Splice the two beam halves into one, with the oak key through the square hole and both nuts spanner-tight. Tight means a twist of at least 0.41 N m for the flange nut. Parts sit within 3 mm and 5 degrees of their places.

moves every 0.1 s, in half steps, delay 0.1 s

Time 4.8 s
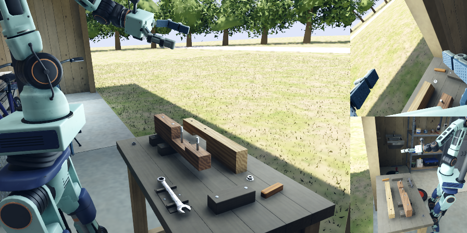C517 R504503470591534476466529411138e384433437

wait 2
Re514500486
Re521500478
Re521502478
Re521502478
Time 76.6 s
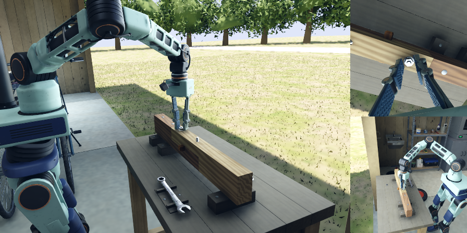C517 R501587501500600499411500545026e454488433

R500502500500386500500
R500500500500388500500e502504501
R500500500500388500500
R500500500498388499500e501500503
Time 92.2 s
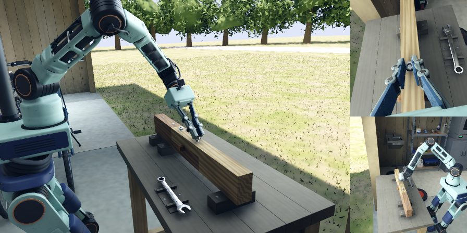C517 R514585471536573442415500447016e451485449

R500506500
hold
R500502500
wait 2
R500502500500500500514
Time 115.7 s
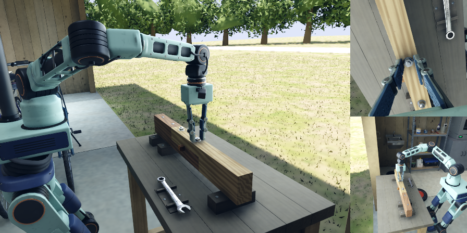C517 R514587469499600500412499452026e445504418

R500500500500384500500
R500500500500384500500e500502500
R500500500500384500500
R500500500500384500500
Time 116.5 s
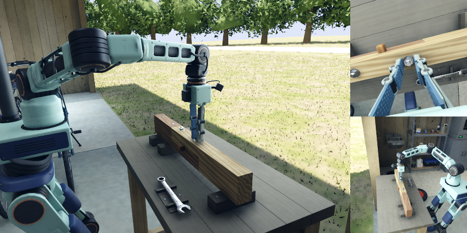C517 R514587469499600500542500409026e446508416

hold
hold
R500500500500500500474
hold
hold
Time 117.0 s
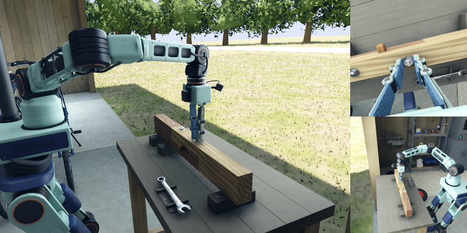C517 R514587469499600500542500409020e446508417

hold
hold
hold
R500500500500502500500
R500500500500514500500
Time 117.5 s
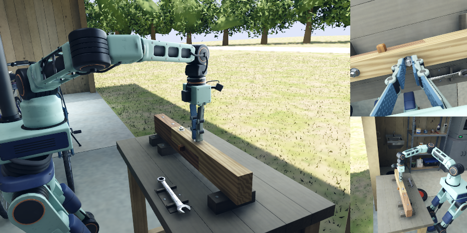C517 R514587470499600500542500409016e446508417

R500500500500534500500
R500500500500568500500
R501500498500600500500
R501500498498612499500
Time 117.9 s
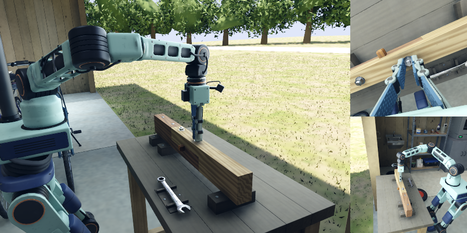C517 R514587470499600500515500401016e445507417

R501500498498616499500
R501500498500616500500
R501500498500616500500
R501500498497618501500
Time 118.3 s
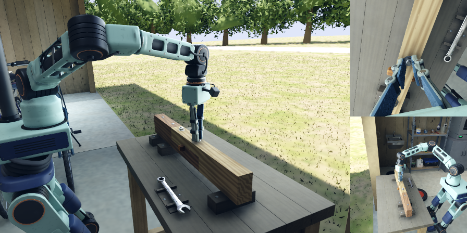C517 R514587470499600500435500424016e445501420

R501500498497618501500
R501500496498616499500
R501500496500618500500
R501500496500618500500
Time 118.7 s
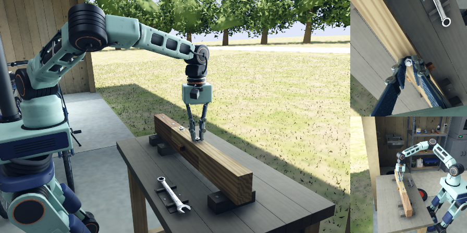C517 R514587470499600500400499501016e444494423

R499500496497616501500
R499500496497614501500
R499500496497618501500
R499500497498616499500
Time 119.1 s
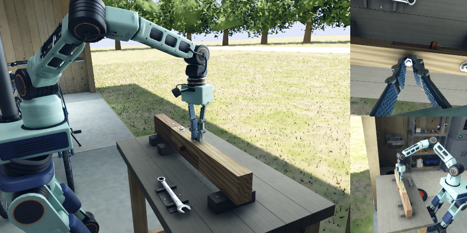C517 R515587470499600500438499578016e443488428

R499500497498616499500
R499500497499616502500
R499500497499618502500
R499500497497618501500e498486516
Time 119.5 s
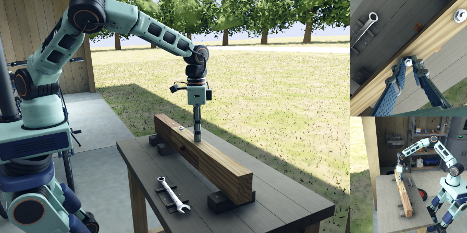C517 R515587470499600501520500598016e442483434

R499500497497616501500e501496504
R499500497499614502500e501502498
R498500499500618500500e500500500
R498500499498618499500e499498502
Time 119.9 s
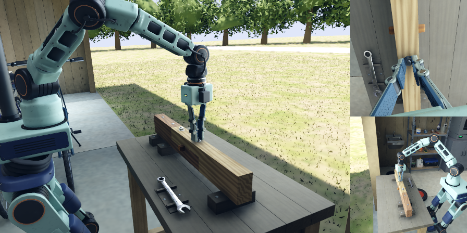C517 R514587470499600500588500547016e442481436

R498500499497618501500e502500501
R498500499499616502500
R498500499500614500500
R498500499500592500500
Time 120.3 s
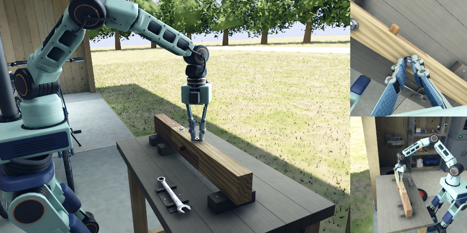C517 R514587470499600500592501461016e442480437

R500500500500572500500
R498502499499564502500e500478542
R499500497499554502500e498468567
R501498498500528500500
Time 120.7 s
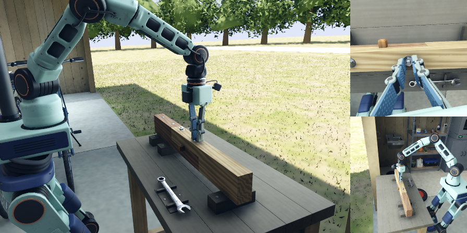C517 R514587470499600501554501416016e442476443

hold
hold
R501500498498486499510
R500500500498466499500e504510478
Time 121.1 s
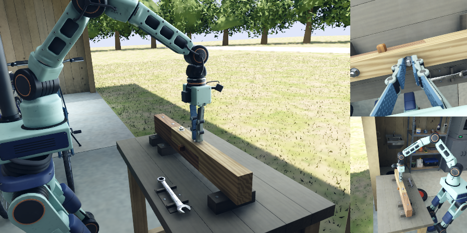C517 R514587470499600501543501410016e441473449

R498500499498432499500e504524453
R500500500500402500500
R500500500500388500500e505538444
R500500500500388500500
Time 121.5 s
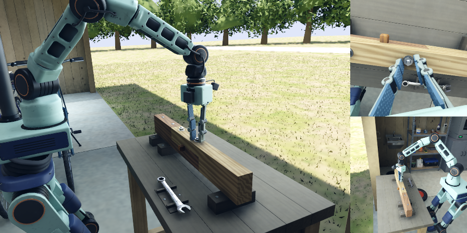C517 R514587469499600500580500439026e442477441

R501502498502386501500
R502500501502384501500
R499500502500386500500
R500500500500386500500
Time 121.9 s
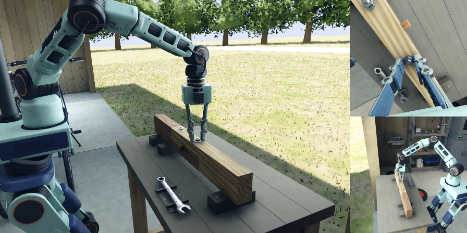C517 R514587469499600500598501520026e443484431

R500500500500388500500
R500500500500388500500
R500500500500386500500
R500502500500386500500e505522487
